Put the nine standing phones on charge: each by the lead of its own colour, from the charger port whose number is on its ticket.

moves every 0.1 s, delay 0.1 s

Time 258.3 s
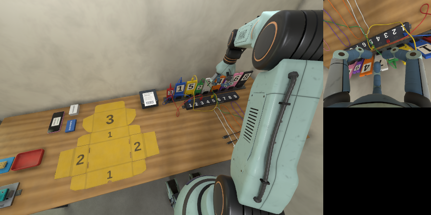C554 R583627377502600496443505582025t500479632i518511632m482510633e559527307

R520507462497547496500
R520507462498547496500
R519508462498546495500
R519508462498546495500
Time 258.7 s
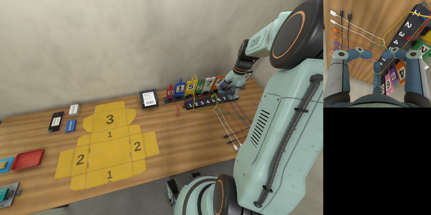C554 R590630363503600492501508600025t500479632i518511632m482510633e560522300

R519507462498547494500
R520507463499547494500
R519507463499546494500
R519507463499546493500
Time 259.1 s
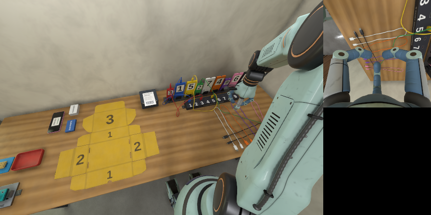C554 R599633344504599487572506570025t500479632i518511632m482510633e563518294

R519507463499546493500
R518507463500546493500
R518507464500545492500
R517506466500543493500
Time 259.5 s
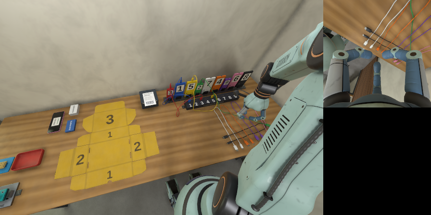C554 R606636330505599485599498517025t500479632i518511632m482510633e565516289

R514505473500535494500
R510504481500525495500
R505502491500513497500
hold
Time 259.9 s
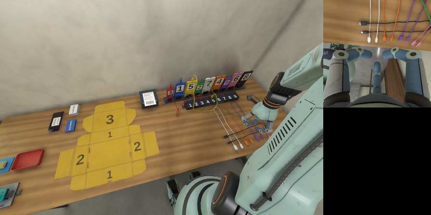C554 R611638321505599484597491478025t500479632i518511632m482510633e566515287

R500500500
hold
hold
B499496500
B498489500
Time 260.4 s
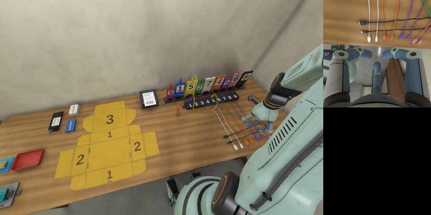C554 R611638321505599484597491478025t500479632i518511632m482510633e567515287

B497482500
B495477501
B494472501
B494468501
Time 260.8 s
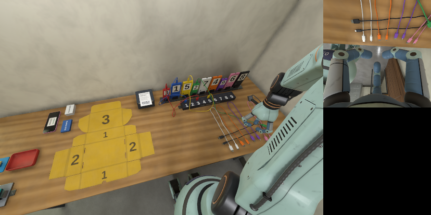C554 R611638321505599484597491478025t500479632i518511632m482510633e565515287

B494467500
B494467500
B494470501
B494474501
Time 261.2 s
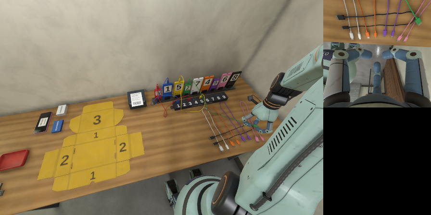C554 R611638321505599484597491478025t500479632i518511632m482510633e566515287

B495479500
B497485500
B499491500
hold
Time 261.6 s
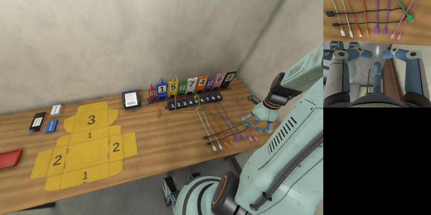C554 R611638321505599484597491478025t500479632i518511632m482510633e566515287

hold
hold
hold
hold
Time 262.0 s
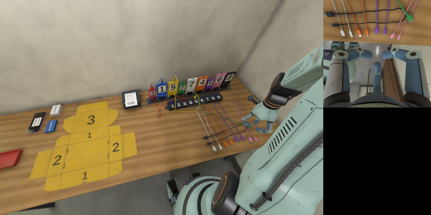C554 R611638321505599484597491478025t500479632i518511632m482510633e567515287

R500513500500501500500
R500528499
R500538500499502500500
R500542500
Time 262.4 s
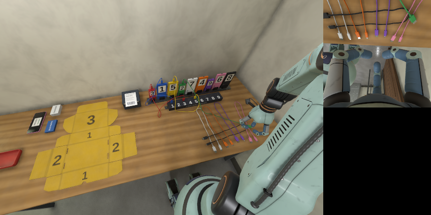C554 R611648321505598483597491476025t500479632i518511632m482510633e571519293

R500544499500502500500
R500543499501502500500
R500538499501502500500
R500529499501502500500
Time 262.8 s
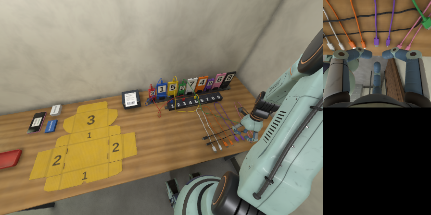C554 R611666321504598483596492473025t500479632i518511632m482510633e578529303

R499516499
hold
hold
hold
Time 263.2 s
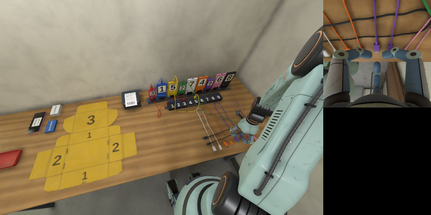C554 R611670321504599483596492472025t500479632i518511632m482510633e580532305

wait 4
R500499501
hold
R500500500
hold
R500505500500499500500
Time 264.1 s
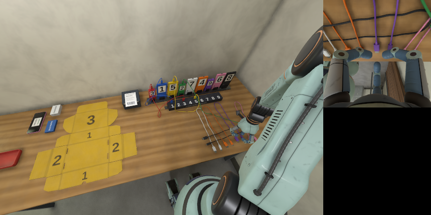C554 R611670321504599483596492472025t500479632i518511632m482510633e580532305

R499514501500498500500
R499519501500497500500
R499518501
R499514501500499499500
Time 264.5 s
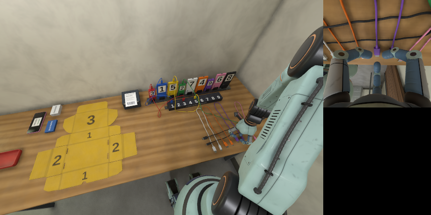C554 R610677321504599483597492475025t500479632i518511632m482510633e582536308

R500512501
R500508499t500505500i496497500m504498500
R501504498
R501502498
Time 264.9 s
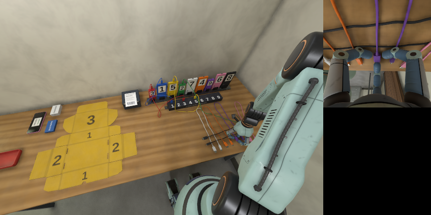C554 R611680321505598483597491476022t500481632i517510632m483510631e583538310

Rt500501499i498499499m501499500
Rt500503498i496498497m504498498
Ri495498497
hold
